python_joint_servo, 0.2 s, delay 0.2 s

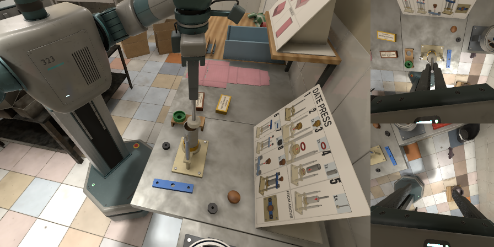R joints -13 132 30 105 -47 90 -149, 467 -393 1243, 0 0 -100, 0 -100 0, 128. L joints 114 30 -88 103 -67 99 -69, 546 113 1156, 1 0 -100, 59 -81 0, 11. Torso joints 680. Base. Camera 774 -206 1473, -42 51 -75, 80 61 -3
right.servo_j([-0.221, 2.307, 0.526, 1.834, -0.825, 1.567, -2.597])
right.gripper.move(0.128)
left.servo_j([1.987, 0.522, -1.538, 1.791, -1.176, 1.720, -1.204])
left.gripper.move(0.011)
torso.move(0.680)
base.move(0.000, 0.000, 0.000)

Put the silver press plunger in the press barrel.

right.servo_j([-0.220, 2.307, 0.526, 1.835, -0.826, 1.567, -2.596])
left.servo_j([1.977, 0.528, -1.533, 1.822, -1.173, 1.712, -1.219])
left.gripper.move(0.000)
